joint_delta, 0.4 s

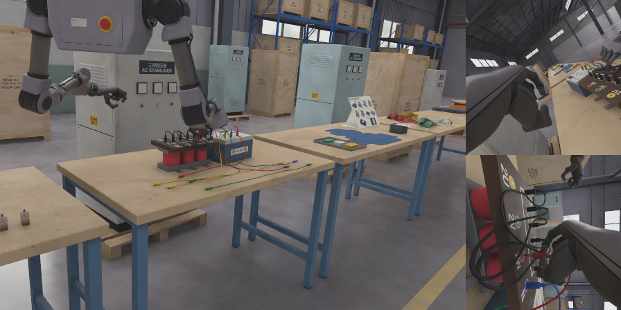R joints 1 14 91 74 -49 -117, 535 -222 168, 76 9 -65, 11 96 26, 0, tips 15 34 108, 22 55 109, 5 45 63, -12 43 56, -28 40 51. L joints -3 13 112 63 -51 -45, 512 172 285, 43 -43 -80, -61 51 -60, 10, tips 15 -29 108, 22 -64 109, 5 -44 75, -11 -40 66, -27 -37 59. Torso joints 710. Base. Camera -1229 -610 552, 96 12 -26, 14 -99 7

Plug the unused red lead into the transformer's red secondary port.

R506494483504502486499t502506497i500495497m500500500r500500499l500500500 L500500500500500500501t500500500i500500500m500500500r500500500l499500500 B500500500
